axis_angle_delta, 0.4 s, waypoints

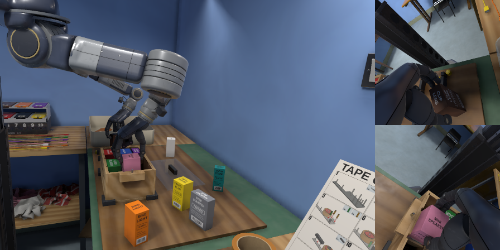R 318 -92 156, 6 -1 -100, -100 1 -6, 51, tips 16 13 125, 24 79 125, 6 79 126, -10 43 56, -22 42 51. L 327 397 100, 0 0 -100, 89 45 0, 62, tips 15 -8 125, 23 -85 125, 7 -85 125, -10 -40 66, -21 -40 59. Base. Camera 172 -905 462, 38 90 -22, 92 -38 8

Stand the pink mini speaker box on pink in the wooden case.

right position: 0.5 -0.1 -4.1; rotation: 0.25 0.97 0.01 3.3; gripper: 3.6; thumb: 0.1 1.3 -0.1; index: -0.1 -0.6 -0.1; middle: 0.0 -0.6 -0.1; ring: 0.0 -0.1 0.0; little: 0.1 -0.1 0.1
left position: 0.0 0.0 0.0; gripper: 6.3; thumb: 0.0 0.0 0.0; index: 0.0 -0.1 0.0; middle: 0.0 0.0 0.0; ring: 0.0 -0.1 -0.1; little: 0.0 0.0 0.0
